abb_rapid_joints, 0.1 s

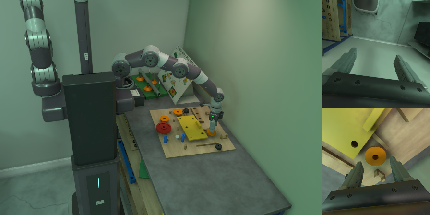R joints 110 66 30 34 -3 46 24, -136 -702 68, -6 -6 -100, 74 -67 -1, 66. L joints 4 4 14 110 0 53 -4, 385 207 367, 0 0 -100, 0 100 0, 94. Torso joints 902. Base. Camera -1200 84 1082, 75 -31 -58, -33 -94 8
T_ROB_R: MoveAbsJ [110.1,66.3,29.5,33.9,-2.9,45.9,24.1], vmax, fine, tool0;
T_ROB_R: g_MoveTo 66.5;
T_ROB_L: MoveAbsJ [3.7,3.6,13.6,109.8,0.1,53.0,-3.8], vmax, fine, tool0;
T_ROB_L: g_MoveTo 94.0;
Set_torso [902.4];
Set_base [0.0,0.0,0.0];

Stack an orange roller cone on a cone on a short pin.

T_ROB_R: MoveAbsJ [110.3,67.2,29.5,33.4,-3.3,44.7,23.7], vmax, fine, tool0;
T_ROB_L: MoveAbsJ [3.7,3.6,13.7,109.8,0.1,53.0,-3.8], vmax, fine, tool0;
Set_base [0.1,0.0,0.0];
